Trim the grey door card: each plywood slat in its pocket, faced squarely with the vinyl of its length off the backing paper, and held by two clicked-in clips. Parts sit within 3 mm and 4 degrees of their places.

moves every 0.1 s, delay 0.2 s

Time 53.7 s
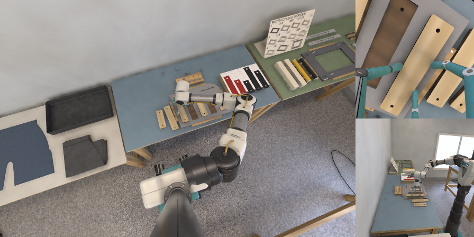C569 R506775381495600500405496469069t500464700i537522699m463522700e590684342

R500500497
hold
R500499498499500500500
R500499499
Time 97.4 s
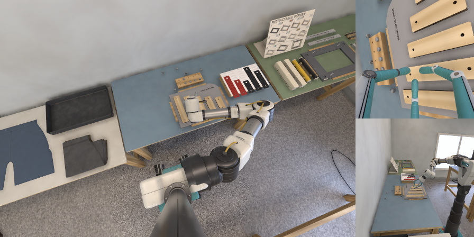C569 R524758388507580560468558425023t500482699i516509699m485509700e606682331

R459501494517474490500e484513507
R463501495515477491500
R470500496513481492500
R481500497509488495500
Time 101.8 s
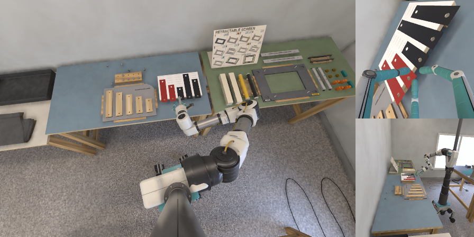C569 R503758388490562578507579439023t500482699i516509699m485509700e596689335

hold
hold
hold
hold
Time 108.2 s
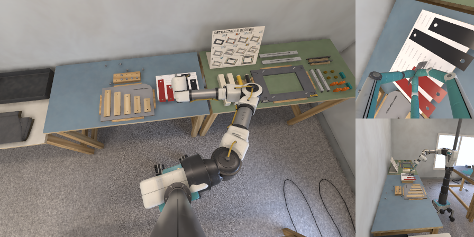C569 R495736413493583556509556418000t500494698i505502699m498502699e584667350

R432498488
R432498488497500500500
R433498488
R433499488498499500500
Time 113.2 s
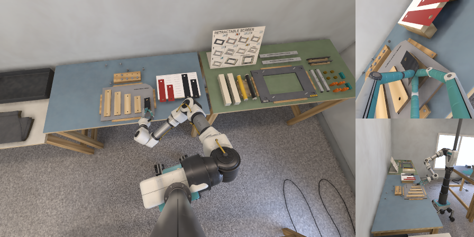C569 R443773377496550587515586451000t500494698i505502699m498502699e523699345

R502501499499500509500
hold
hold
hold
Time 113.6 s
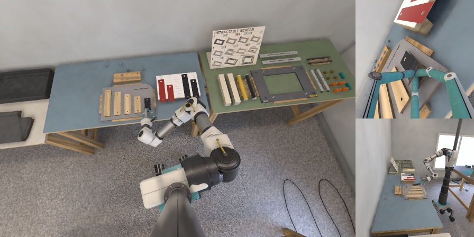C569 R444774377490550586505586450000t500494698i505502699m498502699e527699346

Rt500514494i481490491m519489490
Rt500505498i493497497m507496497
Rt500499500i501500500m499500500
Rt500499500i501501500m499500500
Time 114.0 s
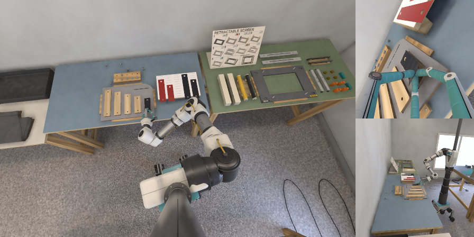C569 R444774377490550586505586450000t500494698i505502699m498502699e527699346

Rt500498500i502501500m499500500
Rt500498500i502501500m499500500
Rt500494500i506503500m494503499
Rt500492500i508506500m489506499
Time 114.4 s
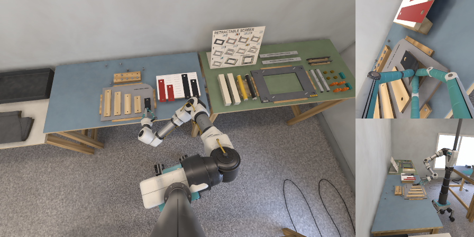C569 R444774377490550586505586450002t500491698i507503699m496504700e527699346

Rt500494501i509506501m489505500
Rt500498501i509506502
R500499497m495502501
R500499491i502502501
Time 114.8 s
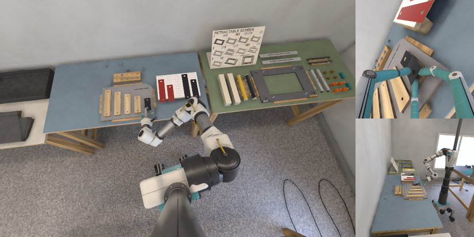C569 R444774378490550586505586450021t500483699i515508699m485508699e527699346

R501500484
R502500475i500502500
R503499471m500501500
R502499476i499501500m502500500
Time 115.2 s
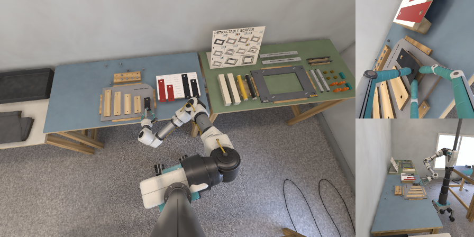C569 R444774374490550586505586450023t500484699i516509700m483509699e527700345

R501498487i498499500m503499500
R500493502497500499500
R499488517494500498500i499499500
R497489533494500498500
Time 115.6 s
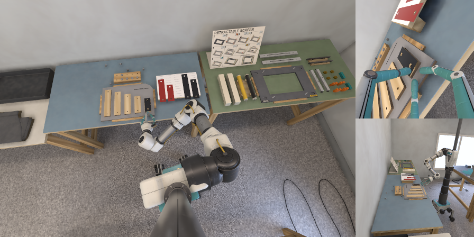C569 R445773368490551585505586449021t500484699i515509699m485508699e527702344

R495494544e509478514
R494497550
R493499551
R495505540
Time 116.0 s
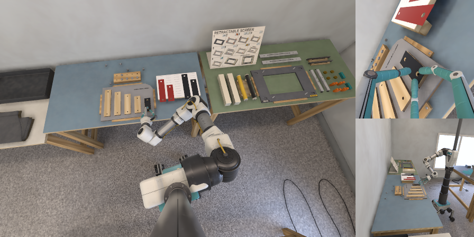C569 R444771383491556583506583445020t500484699i514509699m486508699e529695348

R496510526
R498510510
R499507499
R501503486
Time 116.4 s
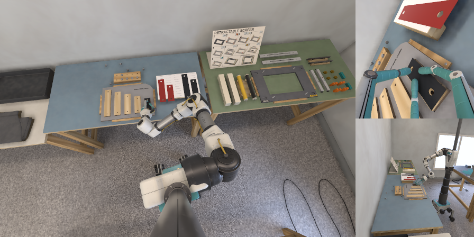C569 R443774392491556583506583445018t500484699i514506699m486507699e529694349

R503502475i500503501m499503501
R504501465i500505501m499504501
R504501463m499505501e500506497
R503501472i501506501m499506501
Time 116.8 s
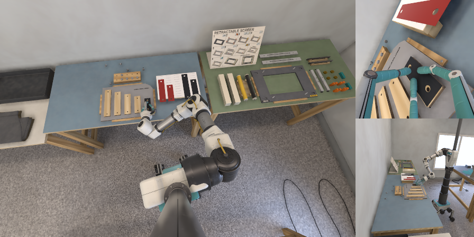C569 R443774385491556583506583445017t500484699i514505699m486505699e529696348

hold
Ri501507501m499507501
hold
Ri502507501m499507501
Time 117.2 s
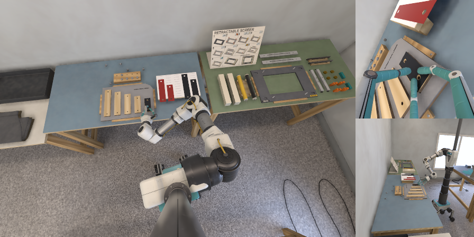C569 R444774380491555583506583445017t500484699i513506699m486506699e529697348

Ri502507501m499507501
R500499497t500498500i504508501m497508501
R500495497i504509501m496509501
R501485497i504509501
R504472497i504507501
R513461499499500500500i502501501m499501501
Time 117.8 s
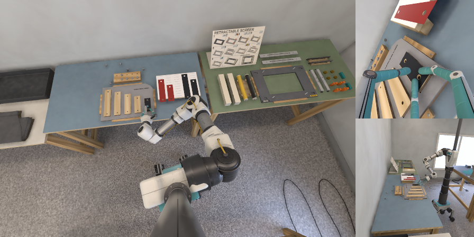C569 R444773380491556583506583445024t500482699i515511699m485511699e529696348

R526457501i499495500m501496500
R540465504499500500500i498494499m502494499
R552478505498500500500i498495499
R559489506498500499500e559482508
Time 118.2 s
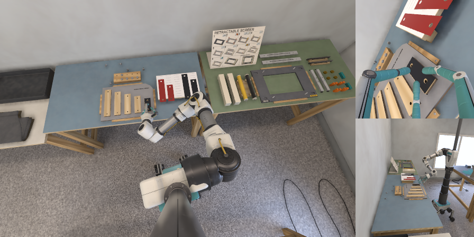C569 R450761380490557582506582444027t500482699i517513700m483513700e538689352

R563495506498500499500m500499500e561482504
R563498506498500499500e563482500
R563499506497501500500e564483495
R559499505e561483493
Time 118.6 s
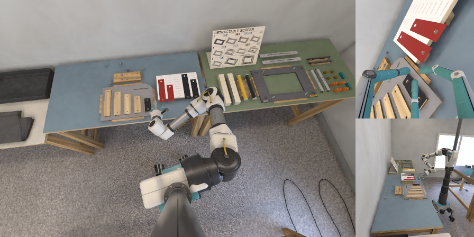C569 R469758382490559580507581442024t500482699i516509699m484509699e558684354

R551498504498501500500e556488489
R537499502498500499500e543495488
R520499501499500499500
R508499500
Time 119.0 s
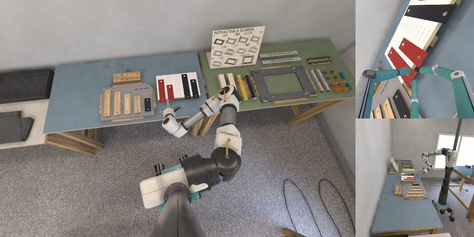C569 R488758384491561579506579439024t500482699i516509699m484509699e575680351

hold
hold
hold
R499506500505500500500
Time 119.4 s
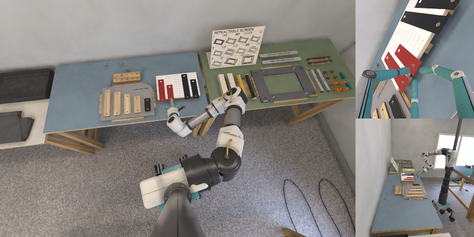C569 R491758384491562578507579439024t500482699i516509699m484509699e578680350

R498513502510500501500e497523493
R498522504516500502500e494538487
R497527506520500503500e494547482
R497525510519500503500e495543481
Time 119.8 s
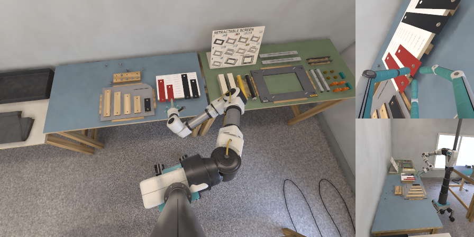C569 R491761386491555583506584446024t500482699i516509699m484509699e576686348

R497520513515500502500e495530486
R497512516e497514493
R497506516
R497501511
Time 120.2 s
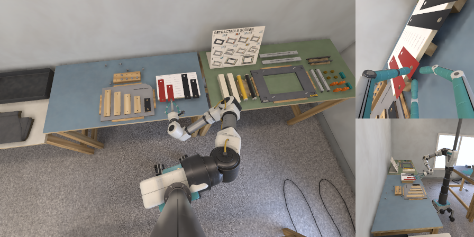C569 R490767390490539591504592461023t500482699i516509699m484509699e574697343

R498499505
hold
hold
hold
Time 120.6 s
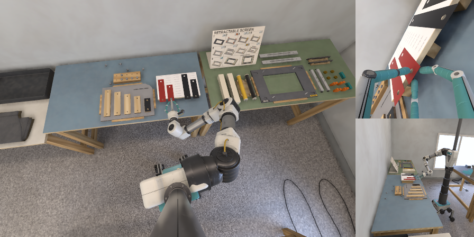C569 R490768394490538592504593463023t500482699i516509699m484509699e573697344

Rt500505500i496498500m504498500
hold
Ri496498500m504498500
Rt500505500i496498500m504498500
Ri496498500m504498500
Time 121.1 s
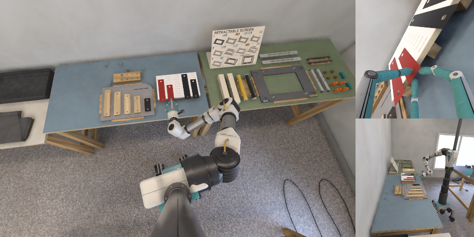C569 R490768394490538592504593462015t500487699i512507699m488507699e573697344

Rt500505500i496498500m504498500
Rt500505500i496498500m504498500
Ri496498500m504498500
Rt500499500i496497500m504497500
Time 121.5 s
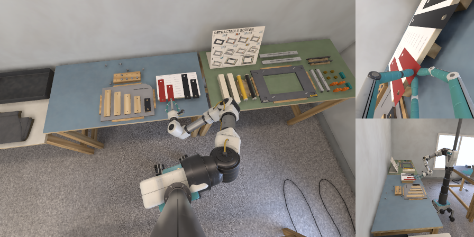C569 R490768394490538592504593462006t500491699i508505699m492505699e573697344

Ri496497500m505496500
Rt500502499i499498499m502498499
Rt500511496i490494495m510494495
Rt500519493i481489490m519489490
